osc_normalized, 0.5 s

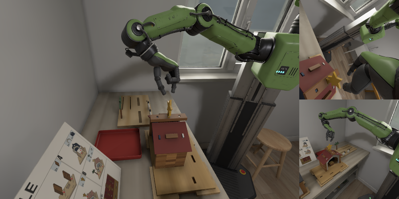R 466 -466 322, 29 33 -90, -75 66 0, 13, tips 15 27 124, 16 66 126, 6 43 74, -10 40 66. Base. Camera 910 -377 536, -82 -30 -50, -36 93 4

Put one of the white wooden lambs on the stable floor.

[-0.005, -0.011, -0.002, 0.000, 0.000, 0.000, 0.74, 0.000, 0.000, 0.000, 0.000, 0.000, 0.000, 0.000, 0.000, 0.000, 0.000, 0.000, 0.000, 0.000, 0.000, -0.258]
